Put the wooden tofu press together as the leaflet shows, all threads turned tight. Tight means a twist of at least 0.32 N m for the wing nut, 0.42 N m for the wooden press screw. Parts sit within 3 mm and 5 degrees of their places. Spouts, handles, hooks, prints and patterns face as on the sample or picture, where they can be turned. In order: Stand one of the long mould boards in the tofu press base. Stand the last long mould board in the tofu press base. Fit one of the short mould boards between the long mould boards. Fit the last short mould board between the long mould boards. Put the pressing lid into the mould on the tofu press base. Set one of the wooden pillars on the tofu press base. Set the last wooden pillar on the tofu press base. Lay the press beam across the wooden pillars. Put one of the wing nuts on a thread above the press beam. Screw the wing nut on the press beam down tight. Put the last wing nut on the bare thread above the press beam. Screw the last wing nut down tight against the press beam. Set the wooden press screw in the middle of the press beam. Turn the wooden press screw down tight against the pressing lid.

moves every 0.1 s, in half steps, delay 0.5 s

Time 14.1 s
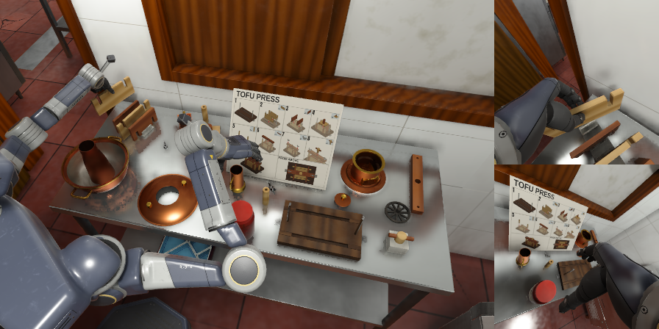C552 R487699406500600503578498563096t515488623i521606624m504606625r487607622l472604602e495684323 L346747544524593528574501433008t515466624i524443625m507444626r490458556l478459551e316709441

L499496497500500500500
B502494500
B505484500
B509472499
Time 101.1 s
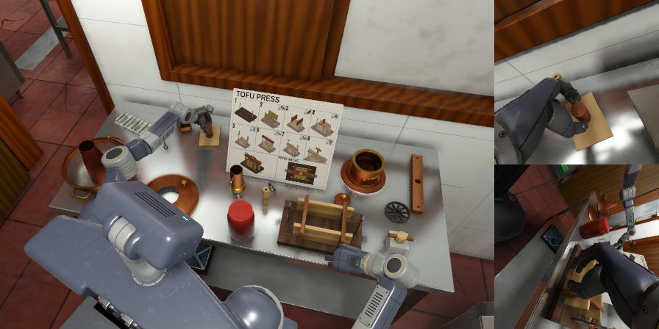C552 R567767360505591542402496521021t515529624i524565626m507565625r490541565l479539559e556751278 L450779518529596500501500400043t515482625i523424626m506424625r490460566l478461559e392726425

Lt501495499i500505499m500501500
Lt501488497i499506498m500502498r500500498l501500499
Lt502482496i499508498m500504498r500500497l501500497
Lt502482496i499509498m500506498r500500497
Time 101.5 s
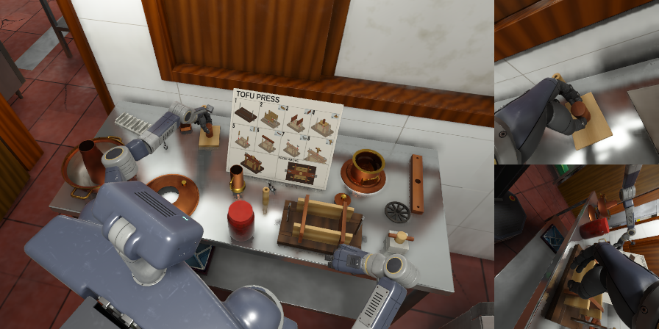C552 R567767360505591542402496521021t515529624i524565626m507565625r490541565l479539559e556751278 L450779518529596500501500400028t515475625i524432626m506431625r490460566l478461559e392726425

Lr500500497l501500497
Lt502484496i498510497r500500497
Lr500500497l500500498
hold
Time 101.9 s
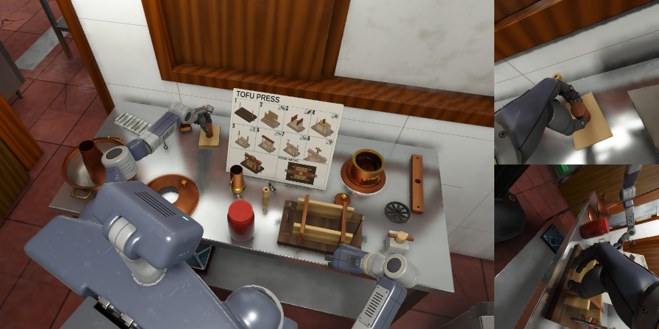C552 R567767360505591542402496521021t515529624i524565626m507565625r490541565l479539559e556751278 L450779518529596500501499400027t515475625i524433626m506432625r490460565l479461559e392726425

Lr500500497l500500498
L499492493500502500500
L501484482500506500500
L504470465501512498500r500499498l500499499
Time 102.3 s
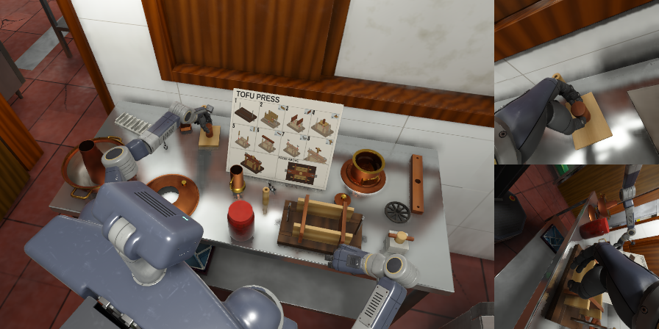C552 R567767360505591542402496521021t515529624i524565626m507565625r490541565l479539559e556751278 L450779518529596500501500400026t515473625i524433626m506432625r490460561l479461555e392726425

L507458444501518498500e452490487
L508450426500522500500e445488483
L510448418500526500500r499498499l500499499e448488482
L511448416500528500500e454486483
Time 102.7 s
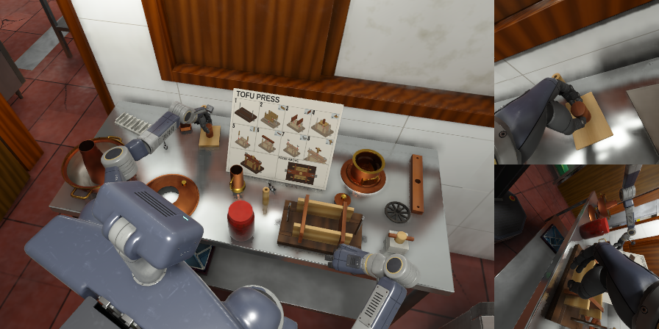C552 R567767360505591542402496521021t515529624i524565626m507565625r490541565l479539559e556751278 L450778517529596499500499400026t515473625i524433626m506432625r491460558l479461553e391726425

L512446417500528500500
L511446419498528499500
L512446417497528501500
L519450419499528502500
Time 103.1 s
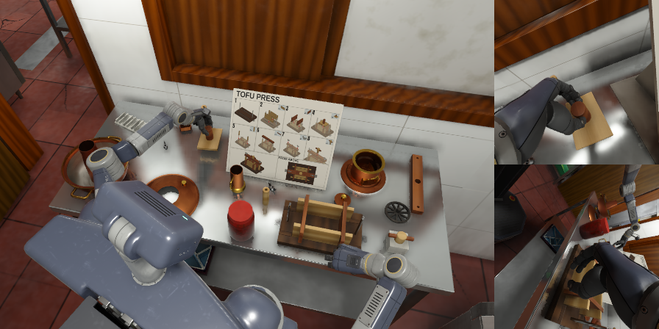C552 R567767360505591542402496521021t515529624i524565626m507565625r490541565l479539559e556751278 L452770504529596496486500401026t515473625i524433626m506433625r491459557l478460552e381724422

L532456424500528500500e492484498
L551464430498528499500e508482509
L568474437498528499500e528488520
L575480441498528499500e537492523
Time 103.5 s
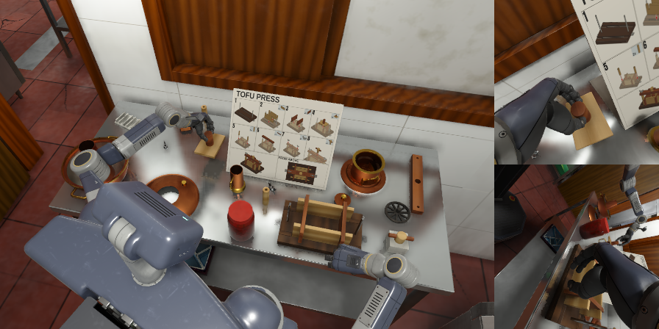C552 R567767360505591542402496521021t515529624i524565626m507565625r490541565l479539559e556751278 L455758486527596490466500406026t515473625i524433626m506433625r490458556l478459551e371722418

L577482441500528500500
L577484441500528500500
L577486442500528500500
L577486442498528499500e558494524
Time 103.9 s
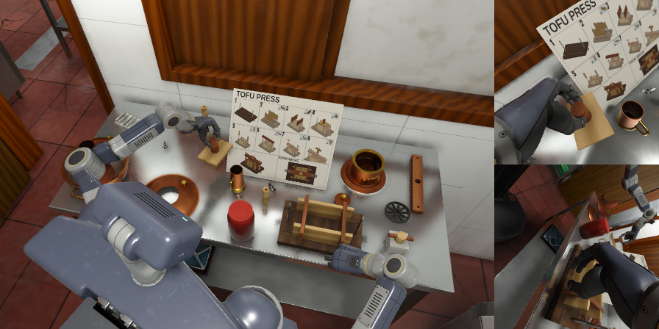C552 R567767360505591542402496521021t515529624i524565626m507565625r490541565l479539559e556751278 L463750470524596485447500415026t515474625i524433626m506433625r490458556l478459551e369718417

L577486442499528497500e559486522
L577486442501528498500
L577486441500526500500
L577486441500526500500
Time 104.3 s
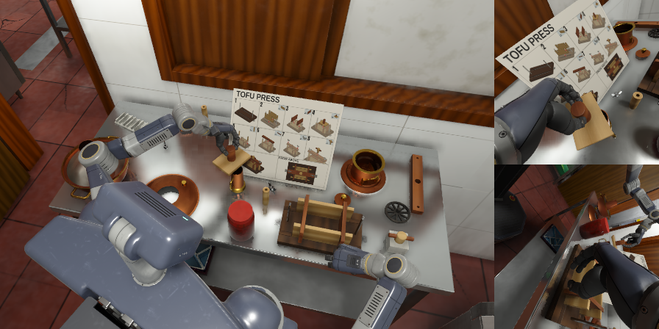C552 R567767360505591542402496521021t515529624i524565626m507565625r490541565l479539559e556751278 L482746456520596479428499430026t515474625i524433626m506433625r490458556l478459551e381717423

L577486442501528498500e576488511
L575486441501528498500
R497498498 L575486441501526498500
L575486441498526499500
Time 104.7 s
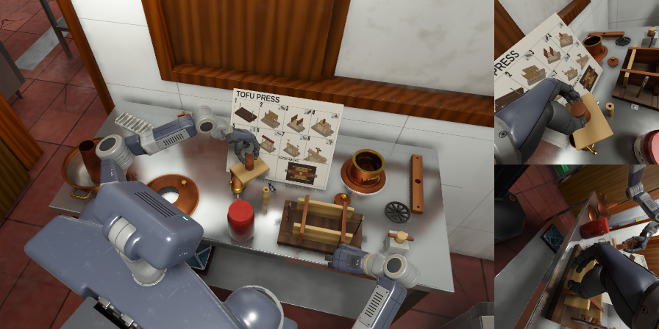C552 R567767360505591542402496521021t515529624i524565626m507565625r490541565l479539559e556751278 L498744445516596476417500445026t515474625i524433626m506433625r490458556l478459551e391715427

L575486441500526500500e587486492
L577484442501526498500e589486486
L577484442501528498500e591492478
L575486441498528499500e595490471
